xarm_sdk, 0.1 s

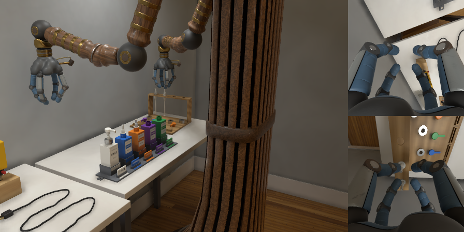R 606 -524 237, -1 1 -100, 66 75 1, 39, tips 0 -29 179, 30 0 179, 0 29 179, -30 0 179. L 615 362 340, 0 0 -100, -91 -43 0, 50, tips 0 35 178, 34 0 179, 0 -35 179, -35 0 179. Base. Camera -549 1271 698, 49 -82 -30, -86 -52 0
right.set_servo_cartesian([606.0, -523.6, 236.8, 179.6, -0.8, 138.8])
right.set_gripper_position(171)
right.move_thumb(0.0, -29.5, 178.7)
right.move_index(29.8, 0.1, 179.3)
right.move_middle(-0.2, 29.4, 178.8)
right.move_ring(-29.7, -0.1, 179.1)
left.set_servo_cartesian([615.1, 362.1, 340.0, 179.9, -0.3, -64.8])
left.set_gripper_position(217)
left.move_thumb(0.0, 35.0, 178.5)
left.move_index(34.5, 0.0, 178.6)
left.move_middle(0.0, -34.5, 178.7)
left.move_ring(-34.6, 0.1, 178.6)
base.move(0.0, 0.0, 0.0)

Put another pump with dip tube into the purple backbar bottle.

right.set_servo_cartesian([609.7, -538.5, 232.4, 180.1, 0.0, 138.7])
right.move_thumb(0.0, -29.3, 178.7)
right.move_index(29.7, 0.1, 179.5)
right.move_middle(-0.2, 29.5, 178.8)
right.move_ring(-29.9, -0.1, 179.2)
left.set_servo_cartesian([614.6, 361.7, 340.4, 179.9, -0.2, -64.8])
left.set_gripper_position(221)
left.move_index(34.6, 0.0, 178.4)
left.move_middle(0.0, -34.7, 178.4)
left.move_ring(-34.7, 0.0, 178.4)
base.move(0.0, -0.1, 0.0)
